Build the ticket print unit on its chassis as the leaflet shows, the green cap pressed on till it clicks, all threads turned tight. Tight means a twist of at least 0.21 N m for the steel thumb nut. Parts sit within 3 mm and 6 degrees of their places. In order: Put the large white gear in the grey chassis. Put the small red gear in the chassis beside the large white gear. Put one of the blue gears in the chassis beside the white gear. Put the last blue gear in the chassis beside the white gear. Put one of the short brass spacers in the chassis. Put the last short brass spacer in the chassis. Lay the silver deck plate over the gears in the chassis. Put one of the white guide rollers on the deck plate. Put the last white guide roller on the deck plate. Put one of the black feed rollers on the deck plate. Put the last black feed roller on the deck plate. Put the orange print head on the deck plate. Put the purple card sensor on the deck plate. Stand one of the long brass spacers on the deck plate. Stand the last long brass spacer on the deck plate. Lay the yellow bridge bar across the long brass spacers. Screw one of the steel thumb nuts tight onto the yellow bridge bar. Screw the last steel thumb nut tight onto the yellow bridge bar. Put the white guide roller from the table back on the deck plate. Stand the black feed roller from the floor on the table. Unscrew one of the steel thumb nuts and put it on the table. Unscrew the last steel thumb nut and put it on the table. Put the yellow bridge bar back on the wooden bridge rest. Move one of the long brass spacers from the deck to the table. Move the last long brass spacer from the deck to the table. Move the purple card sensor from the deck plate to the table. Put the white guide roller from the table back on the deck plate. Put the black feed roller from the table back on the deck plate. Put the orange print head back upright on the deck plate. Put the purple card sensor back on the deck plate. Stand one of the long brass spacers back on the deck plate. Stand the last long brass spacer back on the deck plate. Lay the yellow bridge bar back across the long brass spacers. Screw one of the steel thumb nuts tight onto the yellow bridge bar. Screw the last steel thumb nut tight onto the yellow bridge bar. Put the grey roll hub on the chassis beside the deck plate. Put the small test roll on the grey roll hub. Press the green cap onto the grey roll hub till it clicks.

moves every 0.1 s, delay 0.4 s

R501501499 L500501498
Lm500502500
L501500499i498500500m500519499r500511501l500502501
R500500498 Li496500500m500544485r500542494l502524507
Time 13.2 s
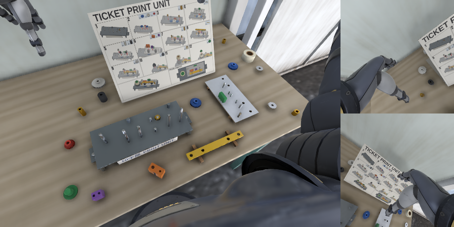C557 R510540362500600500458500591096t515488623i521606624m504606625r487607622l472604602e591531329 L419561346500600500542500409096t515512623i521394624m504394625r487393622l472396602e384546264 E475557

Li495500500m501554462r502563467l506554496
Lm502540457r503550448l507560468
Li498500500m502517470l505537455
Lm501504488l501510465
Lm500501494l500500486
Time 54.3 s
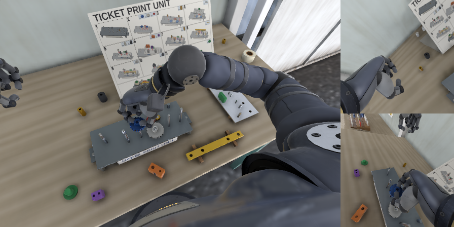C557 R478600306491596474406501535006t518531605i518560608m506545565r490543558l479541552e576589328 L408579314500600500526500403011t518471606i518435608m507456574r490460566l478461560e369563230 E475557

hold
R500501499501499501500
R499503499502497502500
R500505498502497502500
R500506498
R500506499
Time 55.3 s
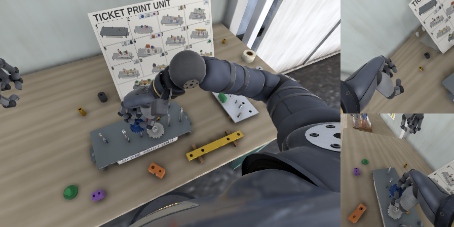C557 R477602306489597476405497532006t518531605i518560608m506545565r490543558l479541553e578590326 L408579314500600500526500403011t518471606i518435608m507456574r490460566l478461560e369563230 E475557

R501525498
R500525499
R500523499
R501517499
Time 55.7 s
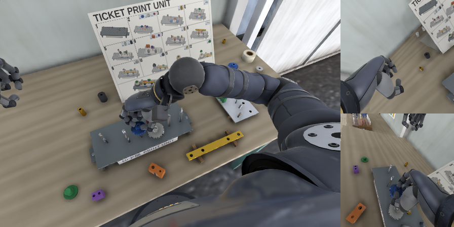C557 R477607306489597477405497532006t518531605i518560608m506545565r490543558l479541553e579592324 L408579314500600500526500403011t518471606i518435608m507456574r490460566l478461560e369563230 E475557

R501511499
R500506499
hold
hold
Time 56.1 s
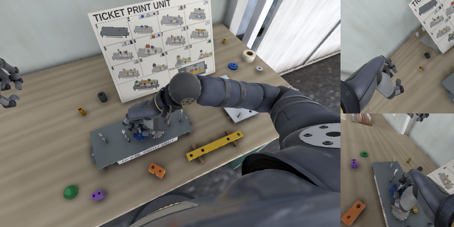C557 R477617306490597477405497532006t518531605i518560608m506545565r490543558l479541553e582596320 L408579314500600500526500403011t518471606i518435608m507456574r490460566l478461560e369563230 E475557

hold
R501500499t499500500i500498499
Rt500500499i500499500
Rt500498500i500502500
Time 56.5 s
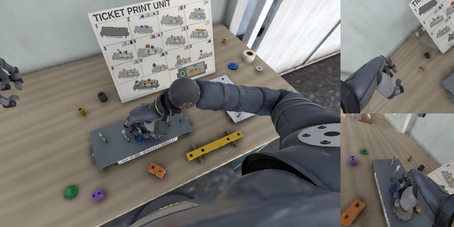C557 R477620306489597477405497532006t518531605i518560608m506545565r490543558l479541553e583597319 L408579314500600500526500403011t518471606i518435608m507456574r490460566l478461560e369563230 E475557

R500500499t500497500i500503500
hold
Rt500499500i499503500m500500501r500499501l500500501
Rt500501501m500499505r500500503
Rm500500506r500501504l501497503
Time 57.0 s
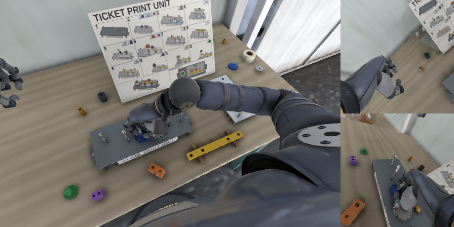C557 R477620306489597477405497532007t517530605i518561608m506545565r490543558l479541553e583596319 L408579314500600500526500403011t518471606i518435608m507456574r490460566l478461560e369563230 E475557

R501499498t500496501i500504500m500500506r500501504l501498504
R501490498m500500504r500500502
R501479499r500500502l500500502
R501466500r500499501l500500502
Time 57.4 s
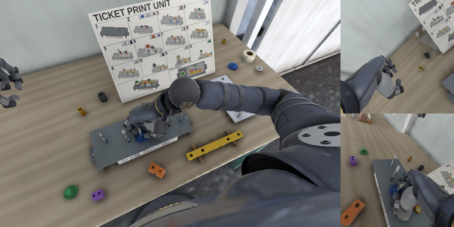C557 R477619306489597477405497532011t517528606i517565608m506544567r490542559l478541553e583596319 L408579314500600500526500403011t518471606i518435608m507456574r490460566l478461560e369563230 E475557

R503456502
R511454509r500499501l500500502
R520459518m500500501
R531475527r500499501
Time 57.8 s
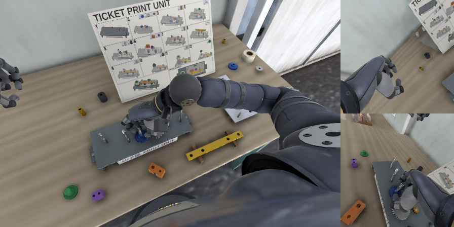C557 R477615306489597477405497532017t517525607i517568608m506544573r490543563l479539557e582595321 L408579314500600500526500403011t518471606i518435608m507456574r490460566l478461560e369563230 E475557

R538492534499501500500
R540504537499502500500r500499501
R540509537
R540511537500502499500
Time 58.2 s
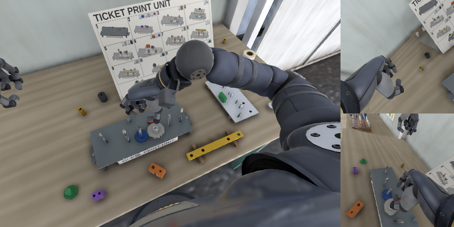C557 R481598309489597477405497532017t517524607i517569608m506544574r490542564l479539559e583585327 L408579314500600500526500403011t518471606i518435608m507456574r490460566l478461560e369563230 E475557

R540511537
R540511536499502499500
R540511536
R540510537500501500500
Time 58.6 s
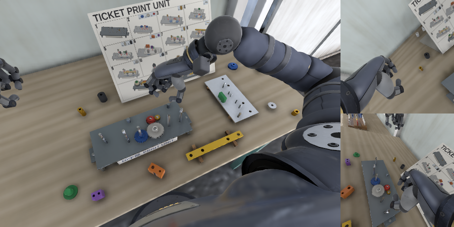C557 R498596326489597476406497534017t517524607i517569608m506544575r490541566l479539560e602576318 L408579314500600500526500403011t518471606i518435608m507456574r490460566l478461560e369563230 E475557

R540510537500501500500
R540511536500502499500
R540511536e499499502
R541511536500502500500e496505504
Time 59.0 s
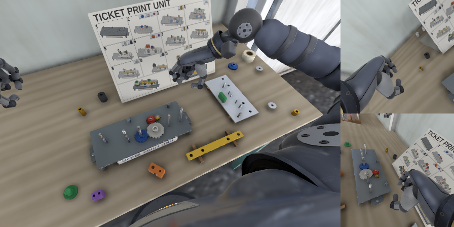C557 R515600342489596476407499536017t517524607i517569608m506544575r490540566l479539560e613568310 L408579314500600500526500403011t518471606i518435608m507456574r490460566l478461560e369563230 E475557

R541510536e492510508
R540511535500501499500
R539510536500501499500
R539511536500502499500
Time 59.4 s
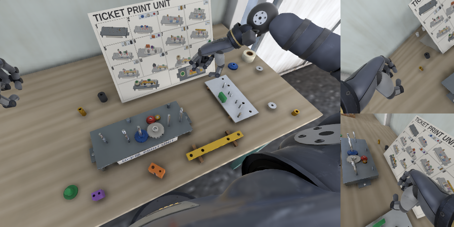C557 R531604359489596475408499538017t517524607i517569608m506544575r490540566l479539560e617564306 L408579314500600500526500403011t518471606i518435608m507456574r490460566l478461560e369563230 E475557

R540511536
R539514535500501499500
R536518532
R528523525
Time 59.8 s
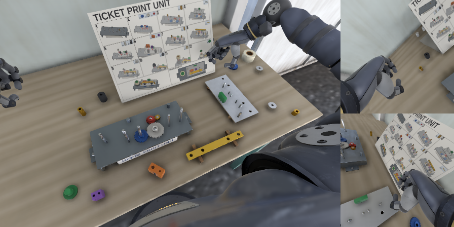C557 R546607373489596475408499540017t517524607i517569608m506544575r490540566l479539560e615567309 L408579314500600500526500403011t518471606i518435608m507456574r490460566l478461560e369563230 E475557

R520526518
R512525509
R505520503
R501512499
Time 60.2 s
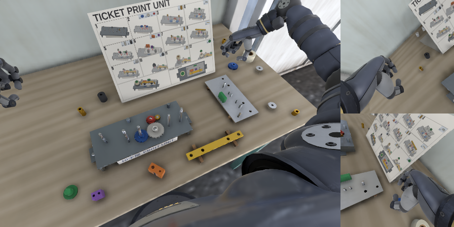C557 R563612389488596475409500542017t517524607i517569608m506544575r490540566l479539560e606572317 L408579314500600500526500403011t518471606i518435608m507456574r490460566l478461560e369563230 E475557

hold
hold
R500500498500501500500
hold
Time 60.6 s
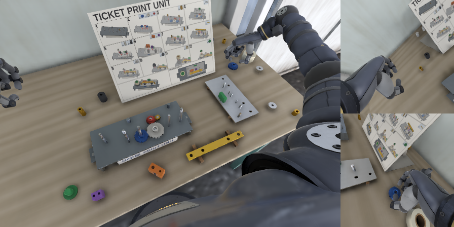C557 R571623397488596475409500542017t517524607i517569608m506544575r490540566l479539560e599575322 L408579314500600500526500403011t518471606i518435608m507456574r490460566l478461560e369563230 E475557

hold
R500502497501502500500
R501505497501504500500
R501506497500506500500
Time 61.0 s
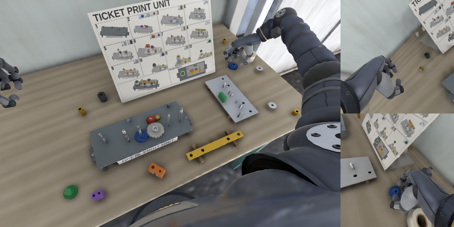C557 R571624397489596475409500542017t517524607i517569608m506544575r490540566l479539560e598575322 L408579314500600500526500403011t518471606i518435608m507456574r490460566l478461560e369563230 E475557

R501506497500507501500
R500508497500505501500
R500510497
R500507498500501500500
